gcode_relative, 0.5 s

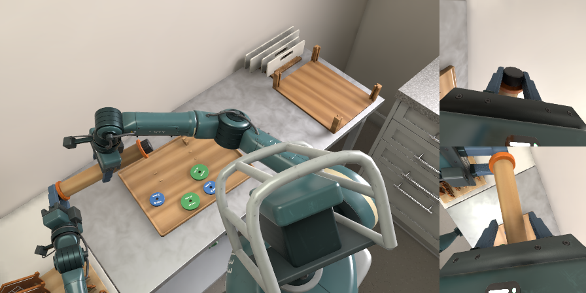R 596 66 277, 28 21 -94, 92 -34 19, 66. L 652 192 228, 91 -40 -8, 16 18 97, 39. Base. Camera -37 241 1148, 41 -41 -81, -73 -68 -2

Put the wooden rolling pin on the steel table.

T1 G91 G1 X5.0 Y3.2 Z-15.1 A0.0 B0.1 C0.4 S31.6
T2 G91 G1 X0.0 Y0.0 Z0.0 A0.0 B0.0 C0.0 S27.4
